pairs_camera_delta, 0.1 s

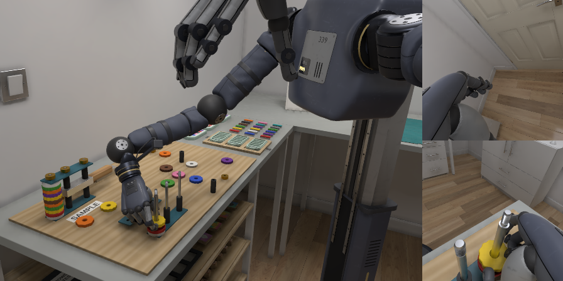R -139 217 938, 43 83 35, 9 35 -93, 26, tips 16 19 107, 16 75 107, 6 45 63, -10 43 56, -22 42 51. L 30 -73 377, -4 94 35, 95 -7 29, 96, tips 15 12 123, 21 -106 124, 4 -106 125, -13 -107 122, -28 -104 102. Camera 1423, 4 -94 -35

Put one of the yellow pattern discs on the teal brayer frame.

R: position x=+0 y=+6 z=+3 rotation rx=+0.0 ry=-0.1 rz=+0.2 grip=-15 thumb thumb_x=+0 thumb_y=+7 thumb_z=-2 index index_x=+1 index_y=-9 index_z=-2 middle middle_x=+0 middle_y=+0 middle_z=+0 ring ring_x=+0 ring_y=+0 ring_z=+0 little little_x=+1 little_y=+0 little_z=+0 | L: position x=+0 y=+0 z=+0
